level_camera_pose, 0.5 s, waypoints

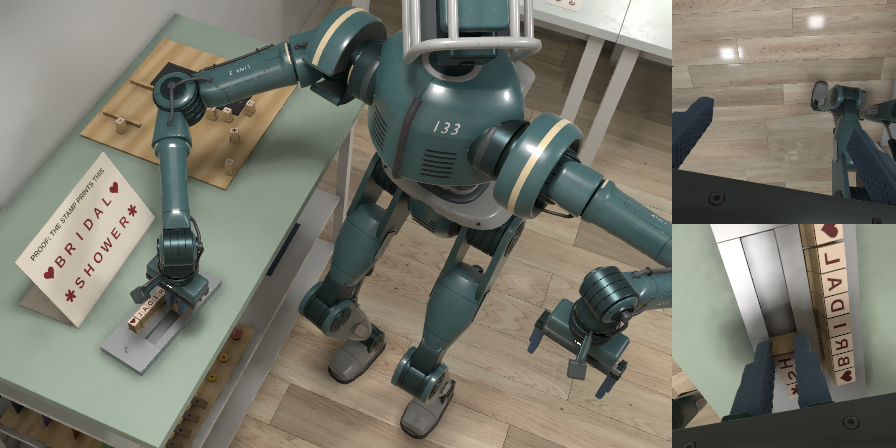R -239 1410 881, -11 99 7, -84 -13 53, 17. L 417 1155 625, 0 100 0, -78 0 63, 110. Base. Camera 1456, 4 79 61, 100 -5 0
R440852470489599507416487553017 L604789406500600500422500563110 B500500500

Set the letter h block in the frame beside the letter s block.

R440855471499600500415499553000
